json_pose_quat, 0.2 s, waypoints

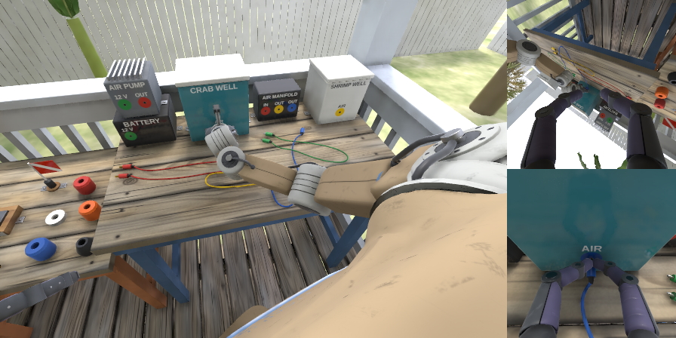R 632 -394 883, 75 -46 -49, -53 -85 -1, 0, tips 0 -6 143, 0 8 146. L 314 82 1056, 26 -73 -63, 48 66 -57, 27, tips 0 22 146, 0 -21 146. Base. Head -42 48. Camera 79 -53 1379, 49 -45 -74, -67 -74 0
{"right": {"position": [0.632, -0.394, 0.883], "rotation": [0.135, 0.829, -0.238, 0.489], "gripper": 0.000, "thumb": [0.000, -0.006, 0.143], "index": [0.000, 0.008, 0.146]}, "left": {"position": [0.314, 0.082, 1.056], "rotation": [0.221, 0.182, 0.884, -0.370], "gripper": 0.027, "thumb": [0.000, 0.022, 0.146], "index": [0.000, -0.021, 0.146]}, "base": [0.000, 0.000, 0.000], "head": [-0.735, 0.836]}

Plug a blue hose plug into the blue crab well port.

{"right": {"position": [0.632, -0.393, 0.882], "rotation": [0.134, 0.828, -0.235, 0.490], "thumb": [0.000, 0.023, 0.122], "index": [0.000, -0.037, 0.105]}, "left": {"rotation": [0.220, 0.182, 0.884, -0.370], "gripper": 0.026, "index": [0.000, -0.022, 0.146]}}
